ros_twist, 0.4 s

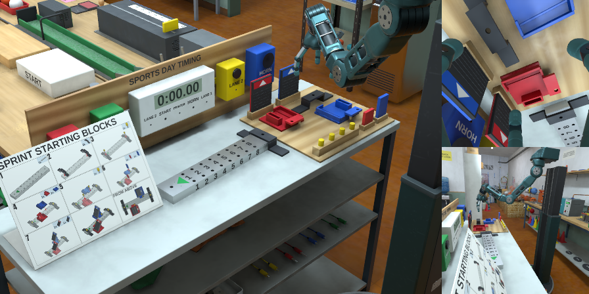R 559 -228 183, -1 -3 -100, -60 80 -2, 125, tips 0 -71 152, 61 36 153, -61 35 153. Base. Camera -809 1355 1132, 65 -54 -53, -64 -77 0

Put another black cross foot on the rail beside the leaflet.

twist: {linear: {x: 0.015, y: -0.112, z: 0.039}, angular: {x: 0.05, y: 0.36, z: -0.09}}
gripper: {position: 0.126}
thumb: {thumb_x: 0.000, thumb_y: 0.000, thumb_z: 0.000}
index: {index_x: 0.000, index_y: 0.000, index_z: 0.000}
middle: {middle_x: 0.000, middle_y: 0.000, middle_z: 0.000}
cmd_vel: {linear: {x: 0.000, y: 0.000}, angular: {z: 0.000}}
